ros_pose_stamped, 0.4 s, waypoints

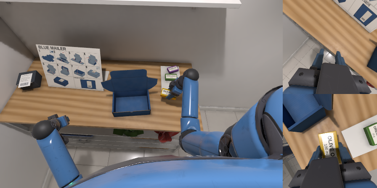R 502 -310 99, 18 28 -94, 85 -53 1, 55. L 459 328 143, 51 11 -85, 21 -98 0, 40. Base. Camera 97 -18 861, 50 -13 -85, -25 -97 0
right_pose: {position: {x: 0.5021, y: -0.3103, z: 0.0986}, orientation: {x: -0.862, y: -0.479, z: -0.149, w: 0.077}}
right_gripper: {position: 0.0547}
left_pose: {position: {x: 0.4587, y: 0.3283, z: 0.1429}, orientation: {x: -0.957, y: -0.100, z: -0.272, w: 0.030}}
left_gripper: {position: 0.0399}
base: {forward: 0.0000, left: 0.0000, turn_left: 0.000}

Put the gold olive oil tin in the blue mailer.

right_pose: {position: {x: 0.4550, y: -0.2163, z: 0.1161}, orientation: {x: -0.944, y: -0.280, z: -0.165, w: 0.049}}
right_gripper: {position: 0.0504}
left_pose: {position: {x: 0.4586, y: 0.3285, z: 0.1429}, orientation: {x: -0.957, y: -0.100, z: -0.272, w: 0.030}}
base: {forward: 0.0002, left: 0.0001, turn_left: 0.000}
